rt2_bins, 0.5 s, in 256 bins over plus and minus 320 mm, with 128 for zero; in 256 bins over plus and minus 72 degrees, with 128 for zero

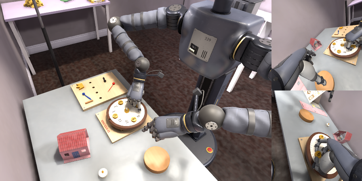R 405 -78 27, 0 1 -100, 80 60 1, 6, tips 16 32 105, 27 60 106, 7 45 63, -10 43 56, -22 42 51. L 485 162 156, -1 -28 -96, -79 60 -16, 65, tips 15 7 124, 15 -102 125, 6 -44 74, -10 -40 66, -22 -39 59. Base. Camera 787 428 726, -43 -60 -68, -82 57 1

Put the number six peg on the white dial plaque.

0 129 128 132 128 128 128 221 126 121 130 131 135 131 128 128 128 128 128 128 128 128 128 128 128 128 128 128 128 81 128 128 128 128 128 128 128 128 128 128 128 128 128 128 128 128 128 128
